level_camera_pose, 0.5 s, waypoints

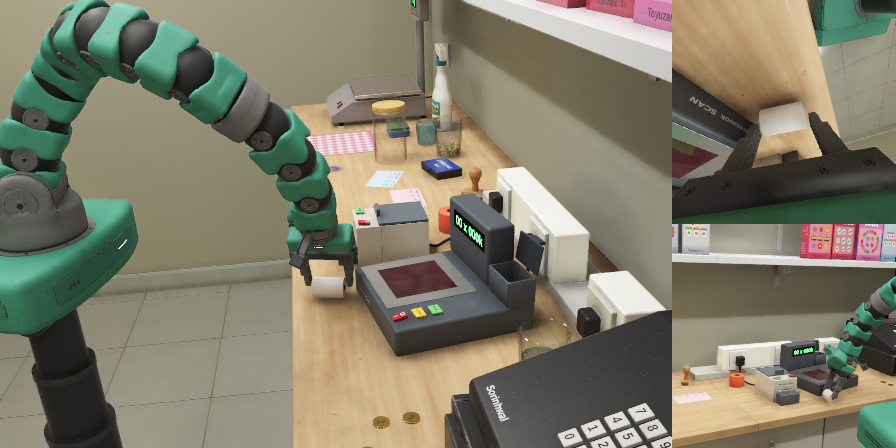R -57 589 1123, 6 94 34, -98 0 17, 67. Camera 628, -3 39 92, 100 7 0
R486647531506594534402500517067

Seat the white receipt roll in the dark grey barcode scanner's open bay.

R486643531507594533402500521051
